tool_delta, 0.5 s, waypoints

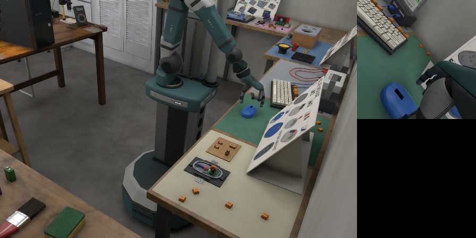R 396 664 1229, 0 100 -9, 94 -3 -33, 51, tips 15 2 124, 15 92 125, 7 43 74. Base. Camera 720, 5 54 84, 100 -8 0

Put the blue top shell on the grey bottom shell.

R503499538499494491499t500500500i500500500m499500500 B500500500
